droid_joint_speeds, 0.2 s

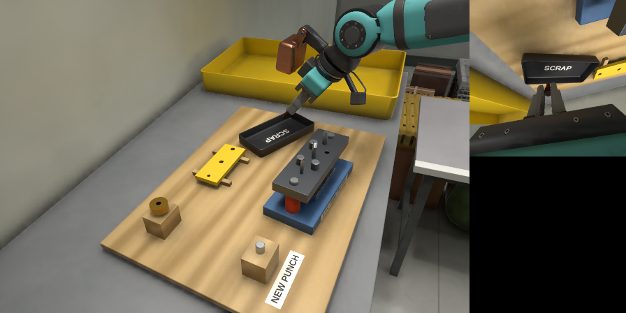R joints 9 3 106 7 37 -11, 790 -95 95, 57 -1 -82, 3 100 0, 13. Camera 511 548 480, 46 -65 -60, -84 -54 -6

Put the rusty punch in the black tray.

[0.00, 0.00, 0.00, 0.00, 0.00, 0.00, 0.92]
